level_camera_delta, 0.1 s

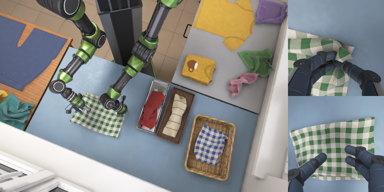R -357 1130 176, 10 94 -32, -92 21 34, 34, tips 0 -26 145, 12 25 147, -12 25 147. L -139 1253 192, -4 100 1, 93 4 -35, 0, tips 0 6 142, 12 -6 144, -12 -6 144. Base. Camera 1268, 1 97 23, 100 -1 0

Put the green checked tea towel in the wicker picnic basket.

R507503491502500501500t500500500i500500500m500500500 L501499501497499505500t500487493i500510496m500511496 B500500500
